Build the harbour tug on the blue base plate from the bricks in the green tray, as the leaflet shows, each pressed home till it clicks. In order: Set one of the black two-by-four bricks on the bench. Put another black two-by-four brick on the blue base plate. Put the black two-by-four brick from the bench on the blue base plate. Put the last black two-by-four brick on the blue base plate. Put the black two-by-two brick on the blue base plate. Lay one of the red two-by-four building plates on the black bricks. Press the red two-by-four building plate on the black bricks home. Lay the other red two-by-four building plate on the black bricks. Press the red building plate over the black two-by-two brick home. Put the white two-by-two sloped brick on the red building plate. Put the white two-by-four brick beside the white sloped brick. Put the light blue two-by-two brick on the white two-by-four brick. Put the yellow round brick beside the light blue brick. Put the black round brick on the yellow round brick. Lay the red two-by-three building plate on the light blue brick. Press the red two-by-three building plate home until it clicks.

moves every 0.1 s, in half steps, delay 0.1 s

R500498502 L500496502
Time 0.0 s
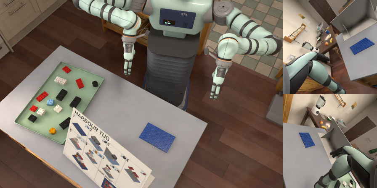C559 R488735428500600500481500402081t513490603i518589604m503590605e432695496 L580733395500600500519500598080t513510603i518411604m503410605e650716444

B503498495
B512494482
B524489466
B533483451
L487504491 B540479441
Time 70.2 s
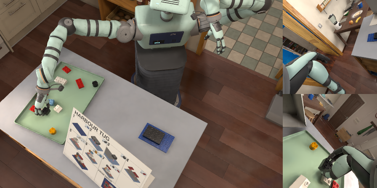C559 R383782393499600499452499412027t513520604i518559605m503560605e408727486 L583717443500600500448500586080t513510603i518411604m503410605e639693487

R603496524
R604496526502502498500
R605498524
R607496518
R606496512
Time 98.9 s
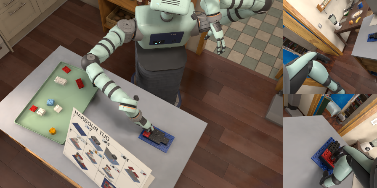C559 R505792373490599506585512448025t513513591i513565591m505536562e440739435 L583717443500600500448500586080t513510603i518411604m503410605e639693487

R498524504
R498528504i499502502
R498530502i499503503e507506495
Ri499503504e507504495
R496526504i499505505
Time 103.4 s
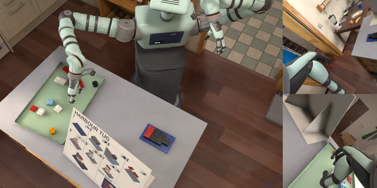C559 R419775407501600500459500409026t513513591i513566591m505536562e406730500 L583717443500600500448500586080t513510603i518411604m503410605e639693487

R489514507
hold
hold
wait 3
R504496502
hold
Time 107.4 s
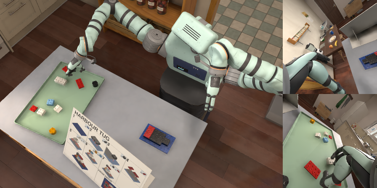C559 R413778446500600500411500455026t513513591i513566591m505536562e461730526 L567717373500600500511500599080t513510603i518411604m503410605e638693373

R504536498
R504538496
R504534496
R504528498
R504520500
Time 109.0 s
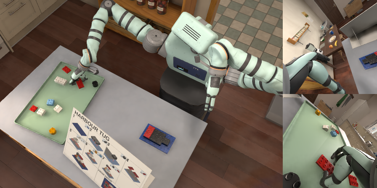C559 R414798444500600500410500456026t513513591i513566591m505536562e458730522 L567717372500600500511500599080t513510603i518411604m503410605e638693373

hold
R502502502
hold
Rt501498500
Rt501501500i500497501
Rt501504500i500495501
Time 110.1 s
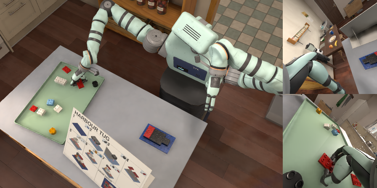C559 R414800444499600500410499456018t514517590i514560591m505536562e457730521 L567717372500600500511500599080t513510603i518411604m503410605e638693373

Rt500499500i500499500
Rt500504499i501495499m500500498
Rt500508498i501492497m500500497
R502498502t501510498i502491497
R502490502t501511498i502489497m500500497
R502480502t501511497m500500497
R504466500i501489496
R508454497m500500497
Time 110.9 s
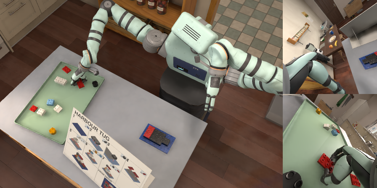C559 R414799444500600500410500456016t514518591i515558592m505536558e458730522 L567717372500600500511500599080t513510603i518411604m503410605e638693373

R519440488500498500500
R535434476500494498500
R558450459498490498500m500500498
R574472445498488498500
R579488438500488498500
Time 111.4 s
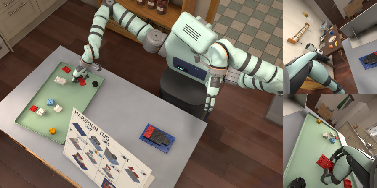C559 R421785439500600499412500452016t514519591i514558592m505536555e459729522 L567717373500600500511500599080t513510603i518411604m503410605e638693373

R581496438500488496500
R583498438498488496500m500501499
R583498438498488498500
R583498438498488498500
R583496438498488496500e475492422
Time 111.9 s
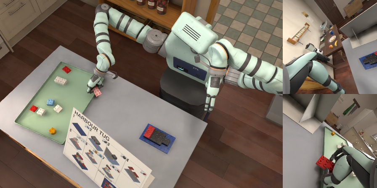C559 R443785422502600498418501442016t514519591i514558592m505537553e452728510 L567717372500600500511500599080t513510603i518411604m503410605e638693373

R581496438498488496500e480486418
R583496438498488498500
R584498440498488498500
R582498440498488496500
R581498438498486496500
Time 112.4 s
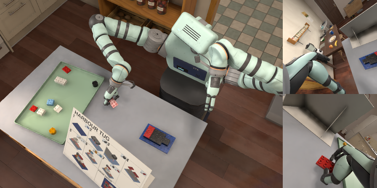C559 R466785404504600497425501434016t514519591i514558592m505537553e447726486 L567717372500600500511500599080t513510603i518411604m503410605e638693373

R583496438498486496500
R584496440498488496500
R582496440498488498500
R581498438498488498500e533490406
R581498438498488496500e536496411
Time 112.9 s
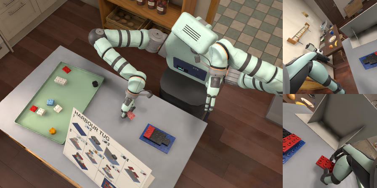C559 R488785387507600497434503425016t514519591i514558592m505537553e450724459 L567717372500600500511500599080t513510603i518411604m503410605e638693373

R582496440498488496500e541502417
R580496440498488496500
R578498443498488496500
R574498445498488496500
R567498450498490496500
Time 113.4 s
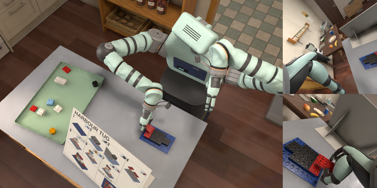C559 R510785370510599498442504418016t514519591i514558592m505537553e463723437 L567717372500600500511500599080t513510603i518411604m503410605e639693373

R557500457498492498500
R544506467498492498500
R533512474
R518514486498498498500
R507514495
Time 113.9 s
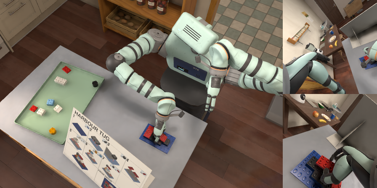C559 R525787359512599498449505414016t514519591i514558592m505537553e474726424 L568717372500600500511500599080t513510603i518411604m503410605e639693373

R504508500
hold
hold
R498498502
R500498502
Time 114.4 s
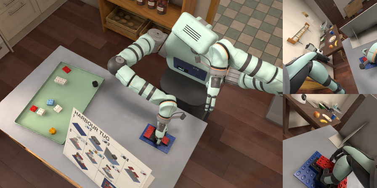C559 R527789358512599498449504414016t514519591i514558592m505537553e475728423 L568717372500600500511500599080t513510603i518411604m503410605e639693373

R508496503500498500500
R515494504500496500500
R511494505
R504496504
hold
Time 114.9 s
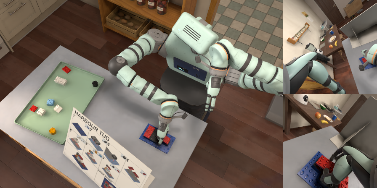C559 R529789358512599498450504413016t514519591i514558592m505537553e475728422 L568717372500600500511500599080t513510603i518411604m503410605e639693373

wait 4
R498498504
hold
R498496502
hold
hold
R500502504493500491500
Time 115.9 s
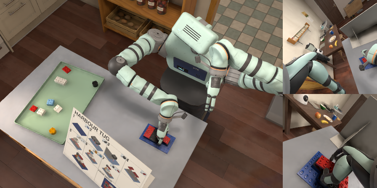C559 R528789358512599498450504413016t514519591i514558592m505537553e475728422 L567717372500600500511500599080t513510603i518411604m503410605e639693373

R498506504484500482500
R496508502481498478500
R498510502481498478500
R500510502486498484500
R500508502491500491500
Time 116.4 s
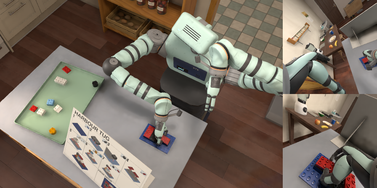C559 R529792358529595485452501412016t514519591i514558592m505537553e468735426 L567717372500600500511500599080t513510603i518411604m503410605e639693373

R500504502495500495500
hold
R500496504500500500500
hold
R500498502
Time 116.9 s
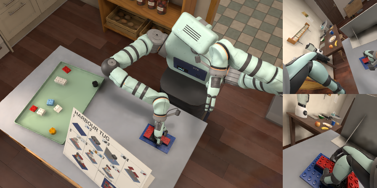C559 R529793358532593482452500412016t514519591i514558592m505537553e466738428 L567717372500600500511500599080t513510603i518411604m503410605e639693373

hold
R500498502502500498500t499511495
R500500502
hold
R500502502
R500504502
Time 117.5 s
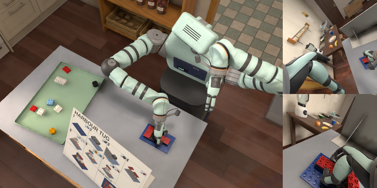C559 R529793358532593483452501412016t514519591i514558592m505537553e465738428 L568717372500600500511500599080t513510603i518411604m503410605e639693373

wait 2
R500502502t499505498i501494498
R500500502t500500501i500499500
R500498502t500499500i500501500
R500496502t500498500i500502500
Rt500497500i500503500
R502494504t499496500i499504500
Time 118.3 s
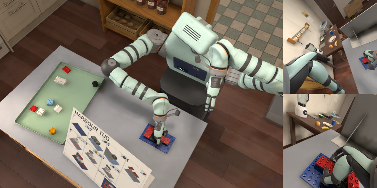C559 R529793357532593483452501412018t514518591i514559592m505537553e466738428 L567717372500600500511500599080t513510603i518411604m503410605e638693373

R502484504502500504500t499495500i499506500m500499504
R503476506509500509500t499497500m500499506
R507478511516498516500m500498506
R512484517520498520500m500500505
R512490519523498522500t500500499m500500504
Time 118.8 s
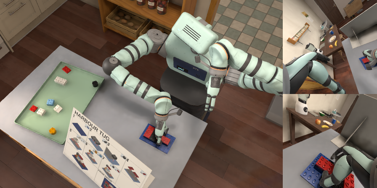C559 R529790359526596489452503412025t513513591i513565592m505536558e469733426 L567717372500600500511500599080t513510603i518411604m503410605e639693373

R512494519523498524500m500501503
R512500519523498522500
R510502515518498518500
R505506509511498511500
R500508504
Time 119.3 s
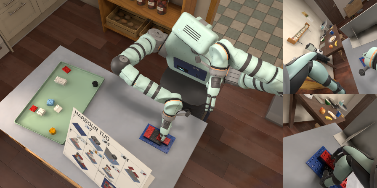C559 R532790364507599510452512413026t513513590i513566592m505537562e479725421 L568717372500600500511500599080t513510603i518411604m503410605e639693373

R498508502
R498508502
R500510502
R500514504
R500520504
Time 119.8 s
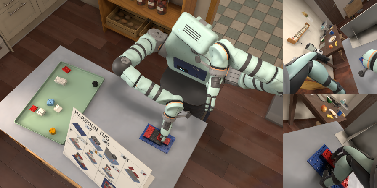C559 R532792364505599511453512413025t513513590i513565591m505537562e480726420 L568717372500600500511500599080t513510603i518411604m503410605e639693373

R500524504
R498526504i499501503
R500528504
Ri499503504
Ri499504505
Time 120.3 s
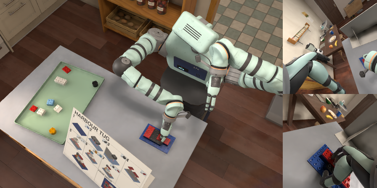C559 R532794364504600508452509413025t513513590i514564588m505537562e480727419 L568717373500600500511500599080t513510603i518411604m503410605e638693373

R500526504i499504506
hold
R500524504i499505507
R500518504
R500510504i498506507
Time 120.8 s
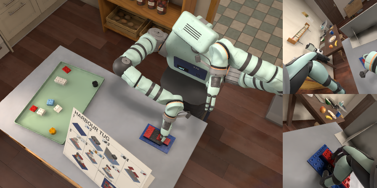C559 R532793364504600508452508413025t513513590i514563589m505537562e480727419 L568717373500600500511500599080t513510603i518411604m503410605e638693373

R498504504i498507506
R500498504i498508506
R501486506
R498476504i499509503
R498470502
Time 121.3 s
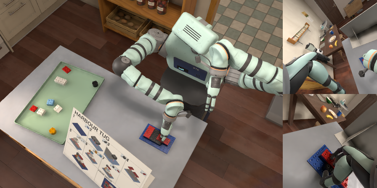C559 R532791364505599511453512413027t513513590i512569596m505537562e480725420 L568717372500600500511500599080t513510603i518411604m503410605e638693373

R500466504i501497496
R500468504i501495496
R500474502i501495496
R500484502
hold
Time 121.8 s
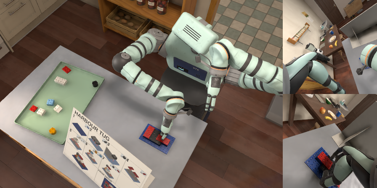C559 R532784364505599511452512413026t513513590i513566592m505537562e480721422 L568717372500600500511500599080t513510603i518411604m503410605e639693373

hold
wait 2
Rt501499504i500502505m500500504
Rt502494510i500510512m499502518
Rt500486513i502518513m498521536
Rt499480510i503519508m498541538
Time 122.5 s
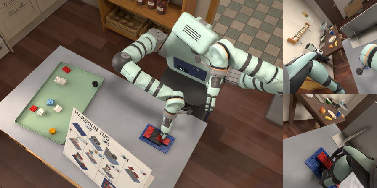C559 R532783364505599511453513413029t514511594i513569597m505536567e480720422 L568717372500600500511500599080t513510603i518411604m503410605e639693373

Rt499483504i505512502m499550525
Rt500490500i503505499
Rt499495499m500519501
hold
hold
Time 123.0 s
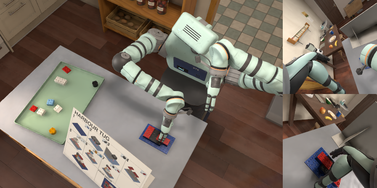C559 R532784364505599511453513413081t513491604i517587605m503587605e480720422 L568717372500600500511500599080t513510603i518411604m503410605e639693373

Rm500501500
R495498505t500504501i500498500m500497500 L504498502
R477498511t500509502i500493500m500491500 L519496494500502500500
R456496519498502500500t500512501i501491500m500489500 L536496484500506500500e540520497
R433496528t500514501m500489500 L555496473500508500500e558530499
R417498534498502500500t500511500i500493499m500489500 L571496468500508500500
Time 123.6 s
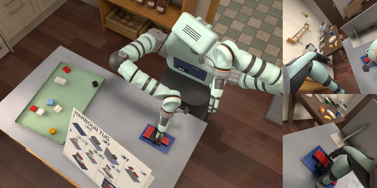C559 R527784366505599511452512413071t513497605i517578606m503582606e476720425 L572717370499600500513500599080t513510603i518411604m503410605e643695373

R408498537t500510500i500490500m500488500 L578496463500510498500
R402498540498500502500t500501500i500499500m500499500 L580496460500510498500
R400498540498502502500i500501500m500499500 L576496463500508498500
R400498540498502502500t500503500i500497500m500497500 L569496468498508498500
R400498540498502502500t500502500i500496500 L559496473498508498500
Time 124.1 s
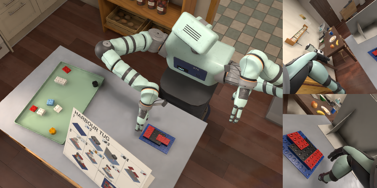C559 R501784375505600508451510413052t513507605i518572606m503572606e458723444 L592717359499600501522499598080t513510603i518411604m503410605e663709374

R400498540498502502500 L550496478500506498500
R400498540t500503500i500498500 L538496483500504498500
R400496538498502502500t500502499m500499499 L527496489
R400498538t501510499i500493499m500496499 L514496496500502500500
R400498540498502502500t500501500i500499500m500499500
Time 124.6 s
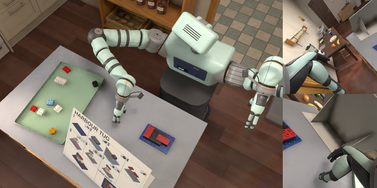C559 R473784385504600506450507414044t513511605i518567606m503567605e447728468 L605717353500600500527500596080t513510603i518411604m503410605e671717377

R402496540m500501500
R402496540498502502500t500497500i500503500
R402498538496502502500m500501500
R402498538 L502498502
R401498536498502502500
